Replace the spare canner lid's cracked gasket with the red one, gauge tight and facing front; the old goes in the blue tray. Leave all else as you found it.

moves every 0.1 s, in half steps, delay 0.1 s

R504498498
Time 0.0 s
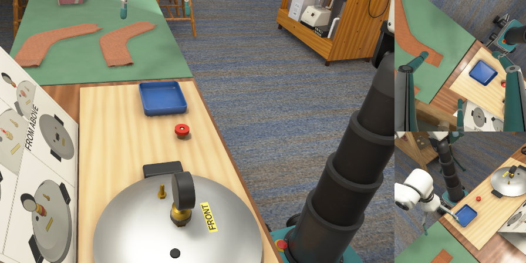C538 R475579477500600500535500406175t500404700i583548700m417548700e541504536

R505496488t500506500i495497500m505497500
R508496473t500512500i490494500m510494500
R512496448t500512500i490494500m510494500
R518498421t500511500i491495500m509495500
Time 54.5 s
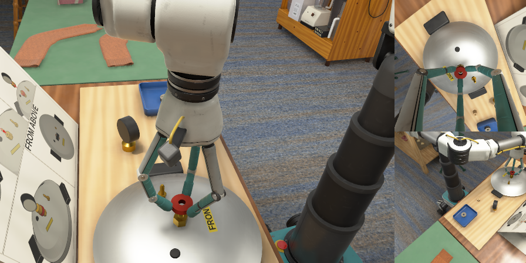C538 R502605335500600500429500570027t500481699i517511699m482511700e504517423

R502506499
R502508499
R504508500
hold
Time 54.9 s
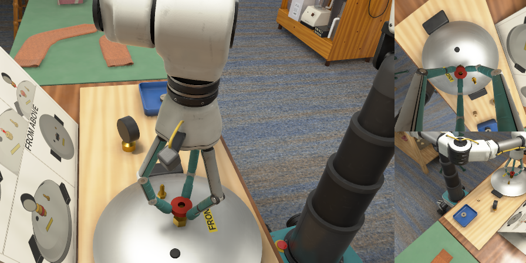C538 R502606335500600500429500570027t500481699i517511699m482511700e505518423

hold
R502500499
hold
hold
hold
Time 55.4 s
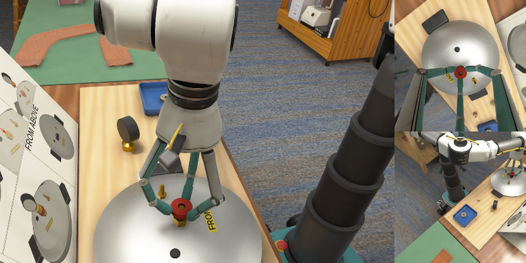C538 R502607335500600500429500570027t500481699i517511699m482511700e505518423

hold
R502504499i482488493m521487492
R502510499
R503516501
R504516500
R504514498
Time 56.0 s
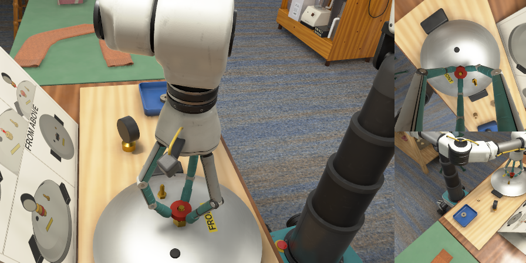C538 R502609335500600500429500570027t500481699i518510699m482511699e505519423

R504510498
R504506498
hold
hold
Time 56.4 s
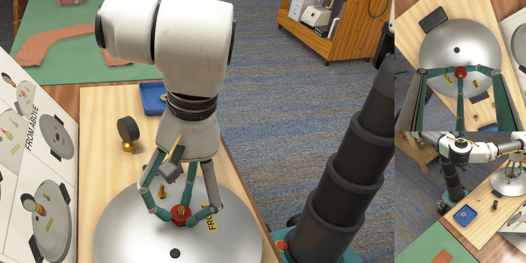C538 R502611335500600500429500570027t500481699i518510699m482511699e505520422

Rt500507498i490495497m510493496
Rt500499500i499500500m500500501
Ri501500500m499500500
Rt500499500i501501500m499501500
Rt500498500i501501500m499501500
Rt500497500i502501500m498501500
Rt500495500i504502500m496502500
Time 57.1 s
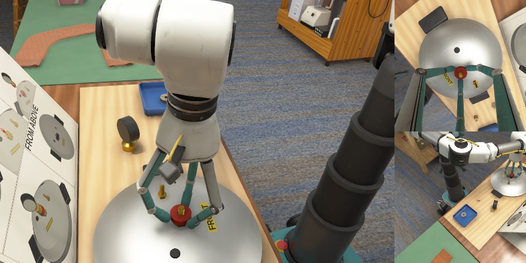C538 R503611335500600500429500570033t500478699i520512699m480513700e505520422

Rt500496500m497501500
Rt500497500
hold
R502490499t500495500i504502500m495502500
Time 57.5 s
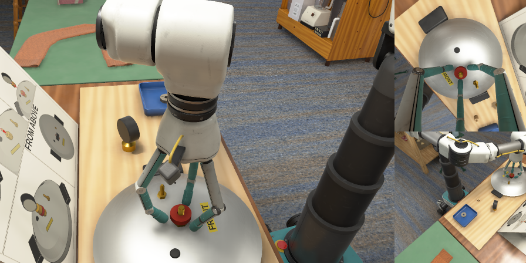C538 R503611335500600500429500570042t500473699i524514699m477514700e505520422

R502476499t500489500i509505500m491505500
R503458501t500485500i513507500m487507500
R502444504t500487500i512507500m489507500
R494442517t500493500i507504500
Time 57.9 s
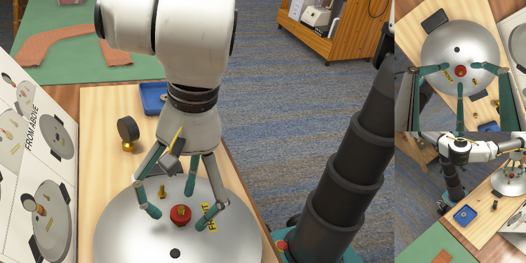C538 R502605335500600500429500570072t500457699i536521700m464521700e504517423

R480448538
R465466565
R454482590
R446496605
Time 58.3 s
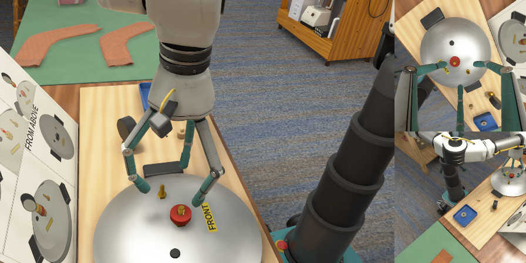C538 R497599345499600500429500570077t500455699i539522700m461523700e501513433

R443502612502498499500
R442504614
R444504613502498499500
R444504613500498500500
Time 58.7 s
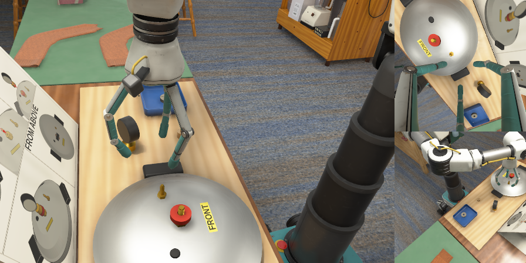C538 R486599365500600500428500569077t500455699i539522700m461523700e498513452

R443502612500498500500
R444502606
R451502598502498499500
R459502580
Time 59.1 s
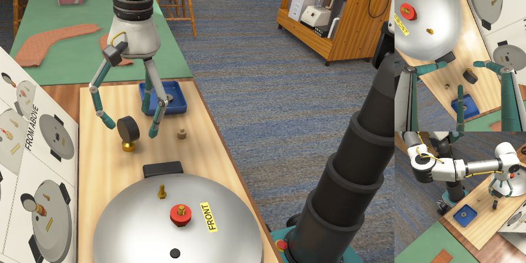C538 R476600384500600500427500568077t500455699i539522700m461523700e499513469

R471502559
R483500535
R494498517
hold
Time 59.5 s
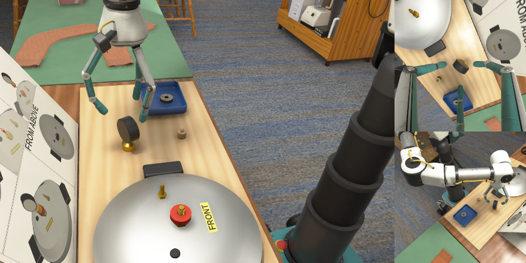C538 R472601392500600500427500568077t500455699i539522700m461523700e500513475

hold
hold
R502512499
R502526499
R502550499
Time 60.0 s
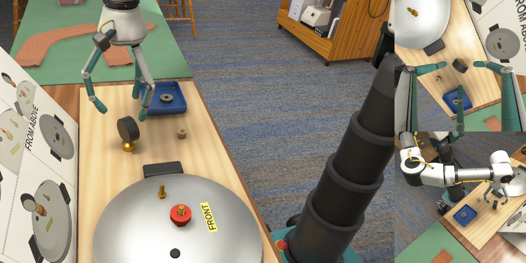C538 R472602392500600500427500568077t500455699i539522700m461523700e500513474

R502564499t500503500i497499500m502498500
R504578498t500508500i493496500m507495500
R502580499t500512500i490494500m511494500
R504570498t500512500i490494500m511494500
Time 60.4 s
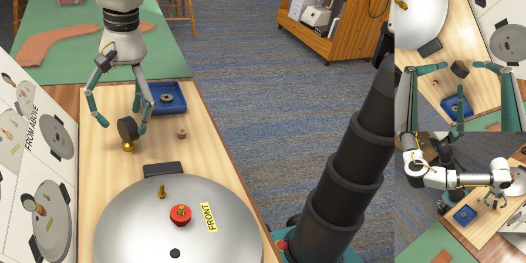C538 R472613392500600501427500568066t500461699i534520700m466520700e501520472

R502556499t500512500i489494500m511494499
R503542501499498503500t500502500i499499500m502499499
R502530499t500506499i492495498m509495498
Rt500502500i498499500m502499500
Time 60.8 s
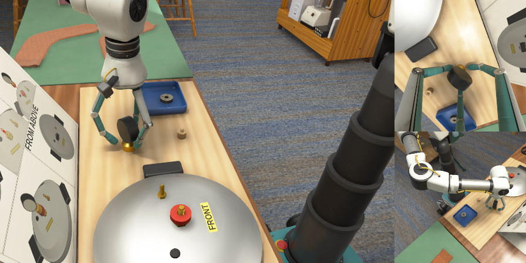C538 R471623392500600501426500568044t500472699i525514700m476514699e501524471

R504506498t500504500i496498500m503498500
Rt500502500i497498500m503498500
Rt500510497i488493496m512493496
Rt500503501i497499501m502499501
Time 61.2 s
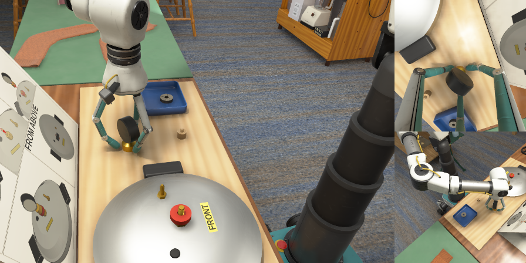C538 R472625392500600500426499568031t500477699i519511699m482511699e502524471

Rt500497501i502501501m498501501
Rt500505499i492495498m507496498
Rt500516495i480488493m520488493
Rt500521493i474485490m525485490
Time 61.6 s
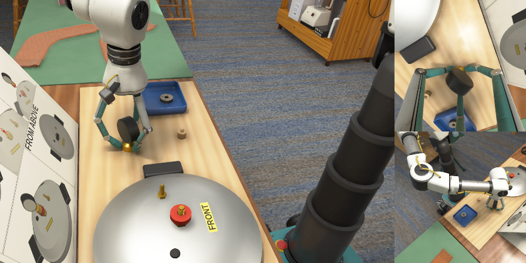C538 R472625392499600500426499568024t500480699i516509699m485509698e502524471

hold
hold
hold
R502484499i476485489
R502466499
